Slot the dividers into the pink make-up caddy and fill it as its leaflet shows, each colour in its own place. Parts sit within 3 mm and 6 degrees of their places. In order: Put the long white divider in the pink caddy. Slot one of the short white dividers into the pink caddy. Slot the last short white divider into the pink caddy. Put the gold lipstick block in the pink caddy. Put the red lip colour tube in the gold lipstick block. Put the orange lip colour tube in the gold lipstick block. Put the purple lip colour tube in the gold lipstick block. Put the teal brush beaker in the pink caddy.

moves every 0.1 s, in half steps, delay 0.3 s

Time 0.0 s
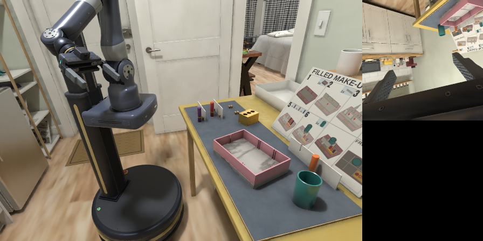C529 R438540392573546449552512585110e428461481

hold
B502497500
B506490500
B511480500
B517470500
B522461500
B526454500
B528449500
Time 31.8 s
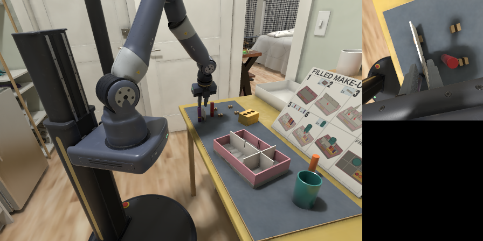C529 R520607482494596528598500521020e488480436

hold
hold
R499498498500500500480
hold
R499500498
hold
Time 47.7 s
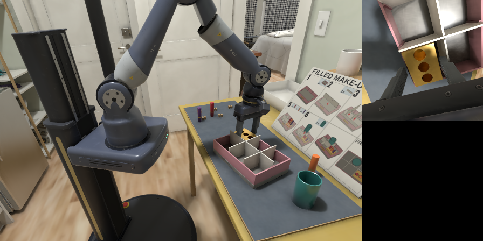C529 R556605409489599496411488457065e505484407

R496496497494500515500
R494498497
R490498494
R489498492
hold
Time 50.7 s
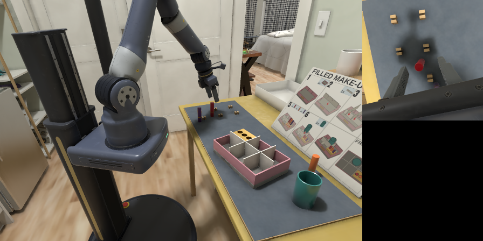C529 R534597482528595510538499407058e479476437

hold
R499510498500500500484
R499522498
R499530498
R499532498
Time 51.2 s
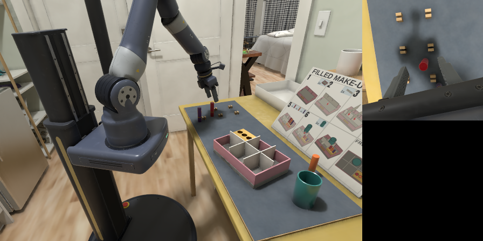C529 R534598483528595512539500408055e480476438

R499528498
R499522498
R499510498
hold
hold
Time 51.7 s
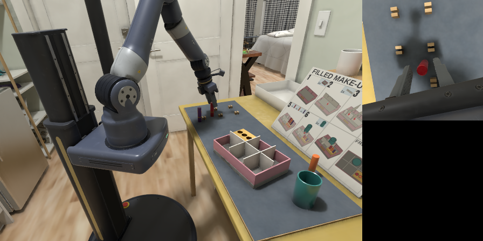C529 R534606483528595512539500408042e483480442

R499498498500500500460
R499498498500500500460
R500498500500500500462
hold
R499500498
hold
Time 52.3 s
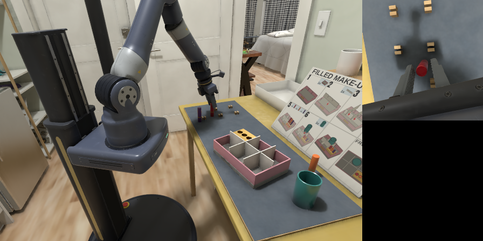C529 R534606483528595511539500408024e484480442

R498490496
R498472496500502500500
R502446487500506500500
R508420473500514500500
R516414446500528500500
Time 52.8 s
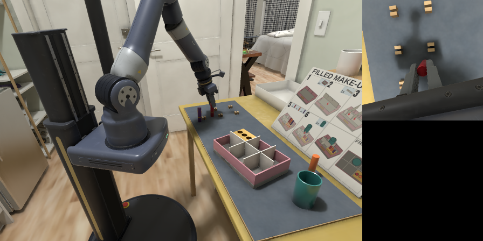C529 R534605483528595511539500408017e482479440

R524424418500544500500
R531448399500554500500
R533470386498560501500
R533488381498562501500
R535496380497564499500
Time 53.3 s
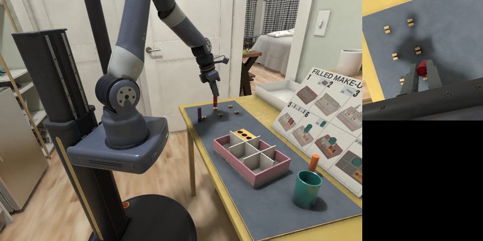C529 R538585469530595504513500401017e474469425

R534500379497564499500
R532500380499564498500
R530500381499562498500
R529502383498562501500
R530506388498560501500
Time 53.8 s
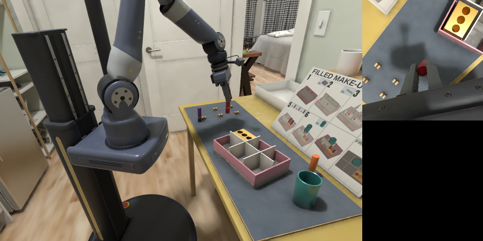C529 R547583437526596487455500411017e477468416

R527510396497556499500
R521514418497544499500
R514518447500530500500
R507514471499516498500
R500506488
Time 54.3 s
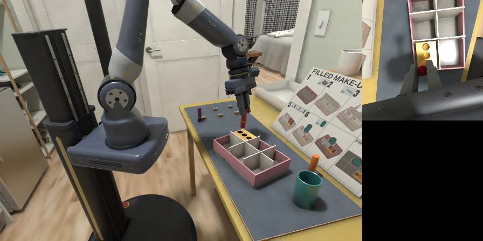C529 R555584407515596475415499447017e485471409

R499502498500500500500
hold
hold
R500504500
R500512500
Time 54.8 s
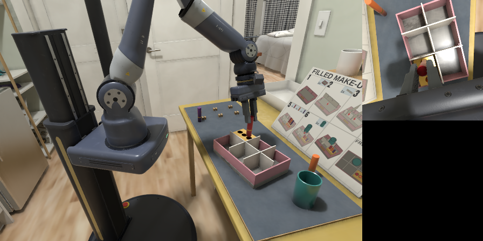C529 R556587402513595473410500456017e488472408

R500516500
R500518500
R500526500
R499532498
R499532498
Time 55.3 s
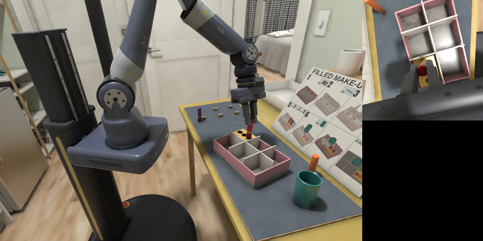C529 R557589402513595473410499456017e491474408

R497532499
R497524499
R497516499
R499512498
R499510498
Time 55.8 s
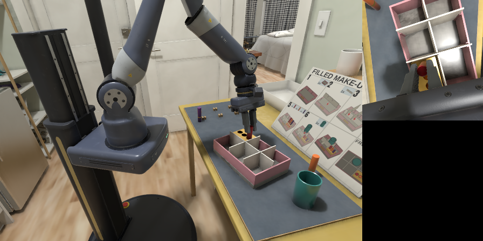C529 R557598402512595473410499456017e496477409

hold
hold
R497502499500500500525
hold
R499500498
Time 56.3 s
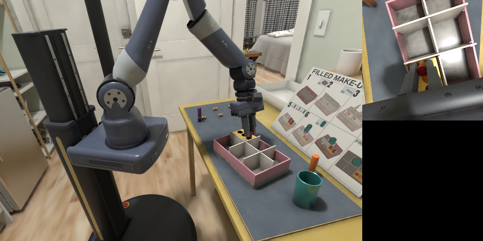C529 R557601402513595473410500456017e497478410

hold
hold
hold
R499496498
R499480498
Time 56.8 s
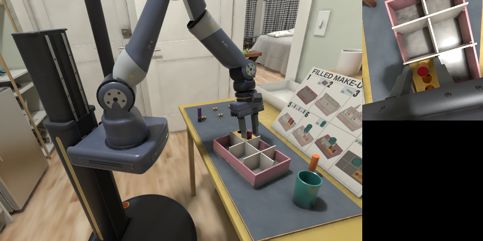C529 R557601402513595473410499456042e498478410

R503460496500498500500
R519440485501492497500
R535430469499486498500
R561446448500476500500
R583470436500466500500
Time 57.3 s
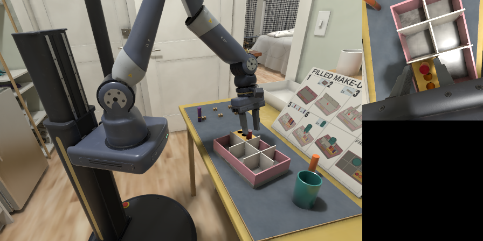C529 R559593400514595473411500454042e493475408

R595488427499464498500
R594496426498464496500
R592504427498462496500
R589512430498464496500
R572534444499472498500
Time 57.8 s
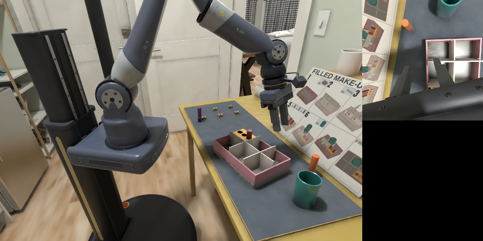C529 R581585383522595478429500430042e499479399

R550552459499478498500
R529550477
R510536492499496498500
R500518500
R497506499
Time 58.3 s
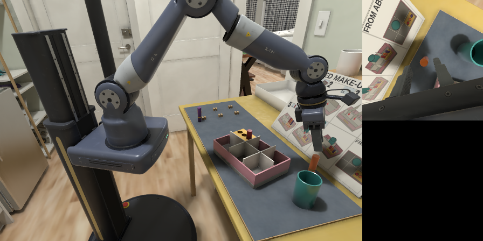C529 R598595369527595483447500415042e512492391

hold
hold
hold
hold
hold
R496498502
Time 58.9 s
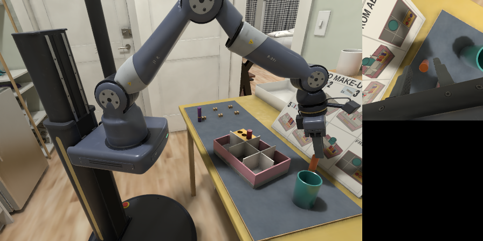C529 R599598369528595483448500415042e514493390

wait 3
R498516501
R498534501499500498500
R497540499
R497532499
R497518499
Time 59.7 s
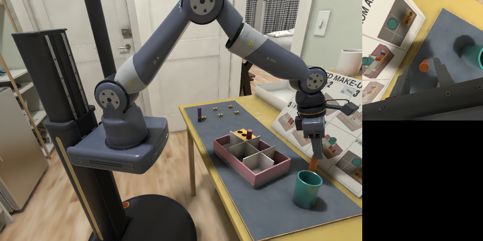C529 R599602370528594483448500415042e515495390

hold
R497498499
hold
R497498499500500500460
R497498499500500500460
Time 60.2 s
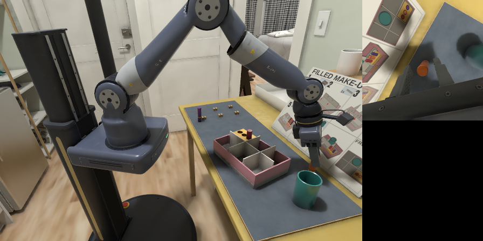C529 R598606370528594483448500415042e517497390

R498498501500500500460
R498498501500500500467
hold
hold
R499494498
R499478498
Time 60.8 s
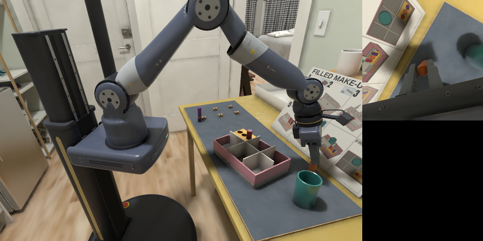C529 R598606370528594482448500415018e517497390

R497456499
R497424499
R497398499
R496380502
R489380509500504500500
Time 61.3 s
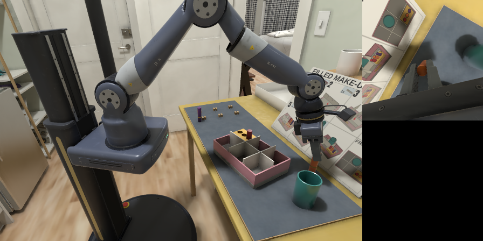C529 R598600370528594482448500415018e513492391

R458408535500514500500
R426444561500526500500
R409474575500534500500
R402494579501536502500
R398500581501536502500
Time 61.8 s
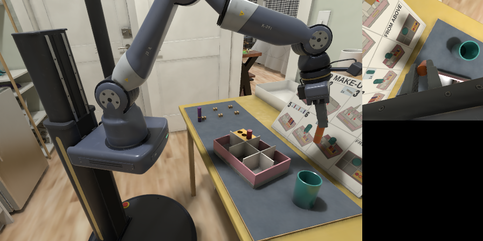C529 R592572375527594481441500419018e498478396

R399502581501536502500
R400508580501536502500
R409520575500534500500
R437550551500524500500
R466574526501512502500
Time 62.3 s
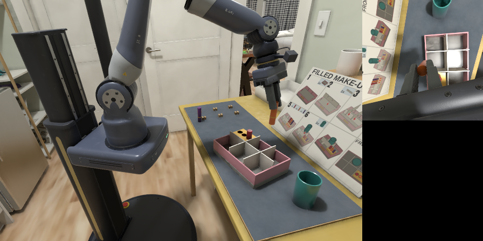C529 R566570397519594473418500443018e482469406

R487568509
R495546503
R497522499500500500500
R499506498
hold
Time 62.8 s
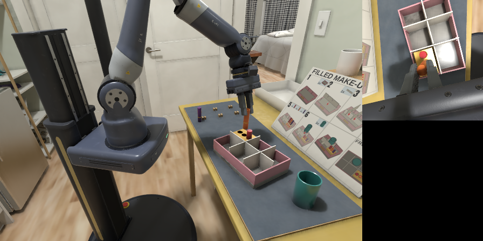C529 R554584407514594470410500456018e486471411

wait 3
R499500498
hold
hold
R499498498
hold
hold
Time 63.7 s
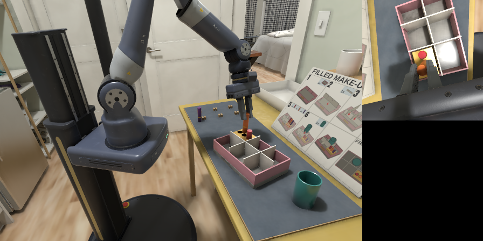C529 R554586407514594470410500456018e487472411

R499506498
R499514498502500499500
R499518498
R497520499
R497524499
R497530499
R499534498
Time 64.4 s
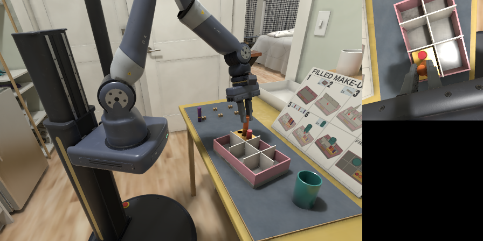C529 R554590407515595471410500456018e489473411

R499532498
R497526499
R497516499
R499512498
R499508498
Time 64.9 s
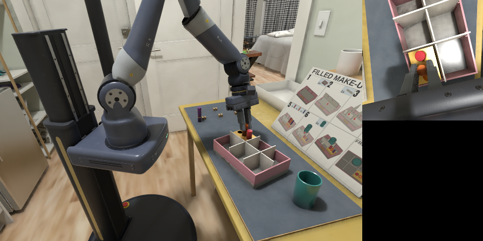C529 R554599407515594471410500456018e494477413

R499504498
hold
hold
R497500499500502500525
hold
hold
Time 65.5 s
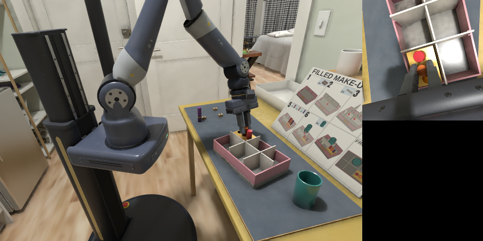C529 R554601407515594471410500456018e496478413

hold
hold
hold
R497490499500498500500
R496474502
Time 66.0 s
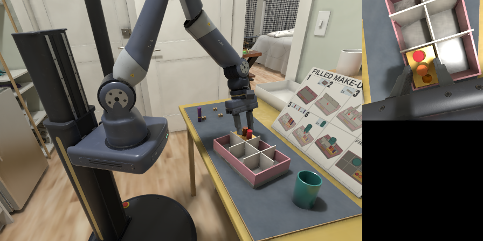C529 R554601407514594470410500457043e496478413

R487460518502490499500
R471450543502474499500
R455456568500460500500
R445476587501452502500
R441492596502446504500
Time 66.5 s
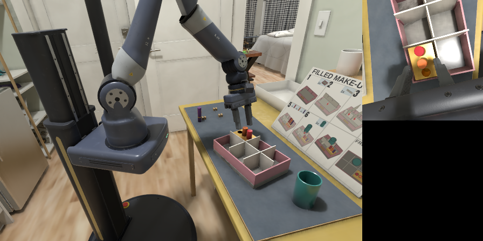C529 R551593412518595473415501448043e488473413

R439498600502444504500
R437500601504444503500
R437500601504444503500
R437502601502444504500
R437502601502444504500
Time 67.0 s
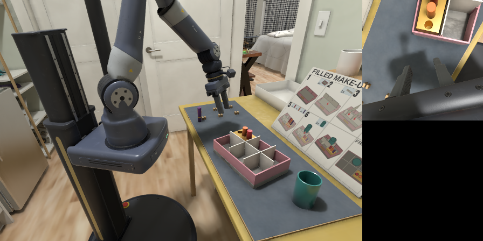C529 R535590439527595485451500413043e474468420

R440510595502446504500
R447520582501454502500
R460528561501466502500
R479530532501480502500
R492524511
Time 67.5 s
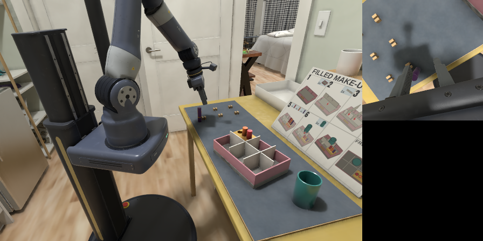C529 R519592465529596499499499400043e468468428

R497512504
hold
hold
hold
R499510498501500502500
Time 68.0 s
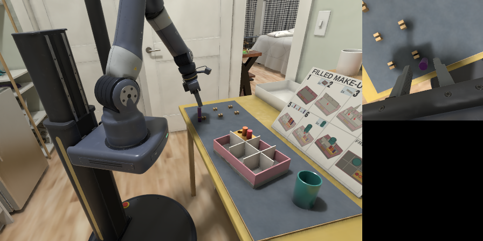C529 R516597470528596502507500400043e470470432

R500522500
R500530500
R499532498
R499528498500498500500
R499522498
hold
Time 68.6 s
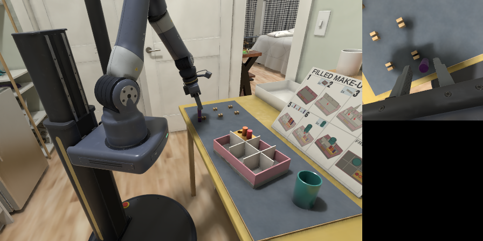C529 R516603470528596502507500400043e473473436

R499502498
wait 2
R499500498500500500460
R499500498500500500460
R499498498500500500460
R499498498502500499466
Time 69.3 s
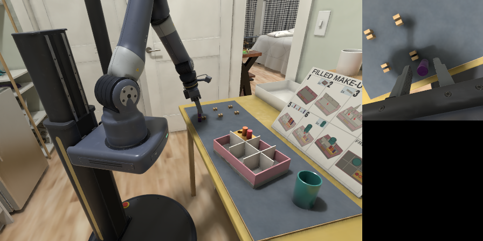C529 R516606470528596502508500400043e475475439

hold
hold
hold
hold
R501490497
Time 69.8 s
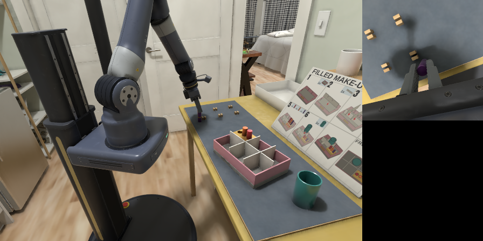C529 R516606470528596503508501400017e475475438

R501472497
R506448490500506500500
R513426477500512500500
R525418459500524500500
R539426435498538501500
R551444415498550501500
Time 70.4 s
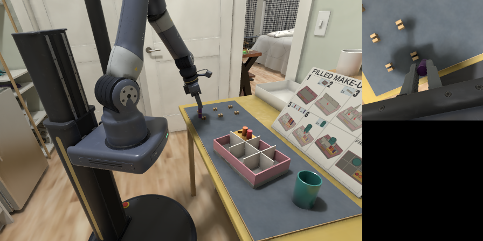C529 R518596468528596502504501400017e470469430

R559468404500558500500
R563484399500562500500
R562494397497560499500
R562500397497560499500
R561504400497560499500
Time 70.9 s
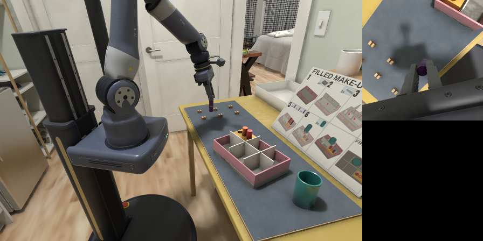C529 R532583445524596490458501409017e468466417

R557506405499558498500
R550510413499552498500
R540514432497540499500
R526518456498526501500
R513516477500514500500
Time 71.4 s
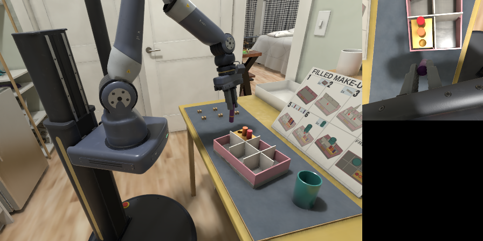C529 R548584419515596478417500444017e480469413

R503508489
hold
hold
R500508500499500498500
R500516500
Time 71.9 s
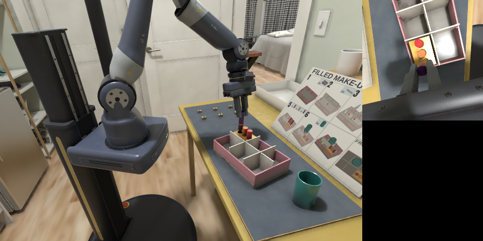C529 R552587413512596476410500456017e485471412

R498522501
R497528499
R499536498
R499538498
R499532498
R497522499
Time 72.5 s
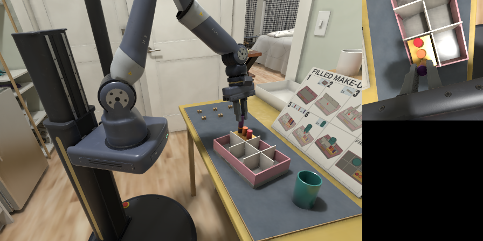C529 R552593413512596475410500456017e490474413

R497516499
R497512499
hold
hold
hold
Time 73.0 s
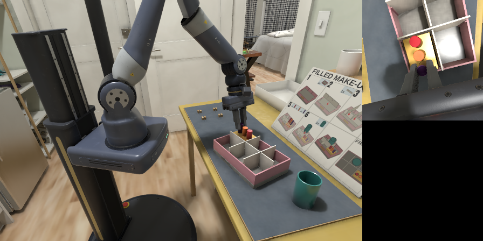C529 R552600413513596475410500456017e494477414

R499498498498500501540
R499498498498500501540
R499498498500500500540
R499494498502500499540
R498478496500500500540
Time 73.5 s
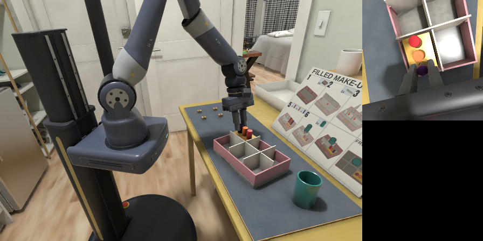C529 R551601413512596474410499456030e495477415

R501464490500498500536
R511454466499490498500
R524454439499482498500
R536468412500474500500
R542488394499470498500
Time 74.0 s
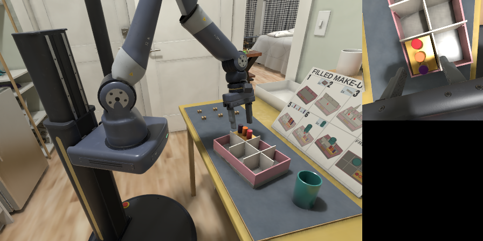C529 R553594410513596475412500453075e490474412

R544498389499468498500
R545500391497466499500
R545500391496466497500
R543498392498466496500
R544498389499466498500
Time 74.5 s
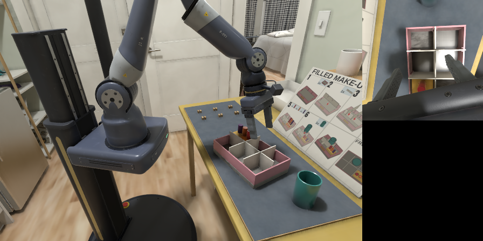C529 R564590382521596479429500430084e492474398

R544500389499468498500
R540506403499470498500
R533510418498474496500
R520518445499482498500
R509522475499492498500
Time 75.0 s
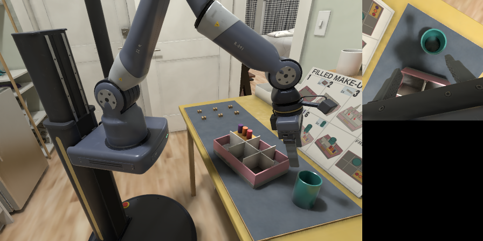C529 R576590353527595486453500412084e498480383

R502516492
hold
hold
hold
hold
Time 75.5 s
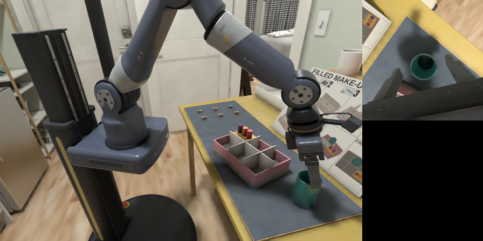C529 R579595345530595488461500408084e502485377

hold
R498498501
hold
R498498501
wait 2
R498510501
R498524501499498503500
R498534501
R500536500
R497530499
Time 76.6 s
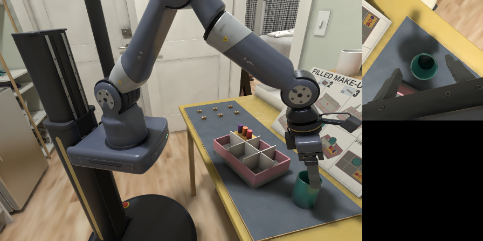C529 R579596345529595488461500408084e503486377

R497522499
R497512499
hold
hold
hold
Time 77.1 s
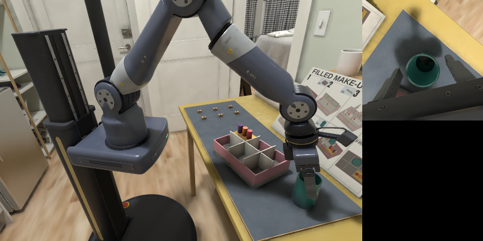C529 R579605345529595488462499408084e506490376

R498498501500500500460
R498498501500500500460
R498498501500500500460
R497498499500500500460
R497498499500500500460
R500500500500500500460
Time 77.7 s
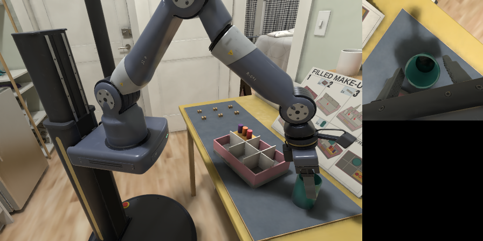C529 R579605345528595488462499408067e506490376

R500500500500500500490
R498500501499500498490
R498490501499500498490
R500474500
R498446501
